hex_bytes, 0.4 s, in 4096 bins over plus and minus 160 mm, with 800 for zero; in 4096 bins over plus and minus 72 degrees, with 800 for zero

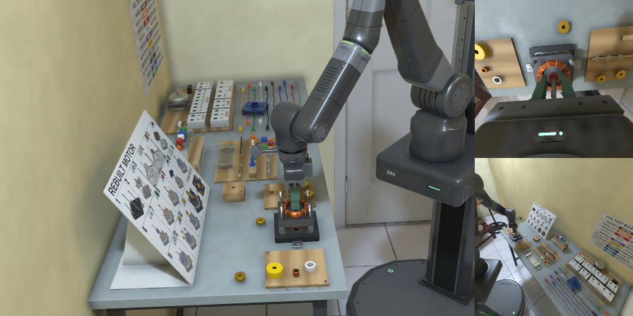R 76 741 1126, 0 100 0, 3 0 100, 26. Base. Camera 826, -4 47 88, 100 9 0

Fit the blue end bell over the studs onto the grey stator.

7F680A629800800800C2B800800800
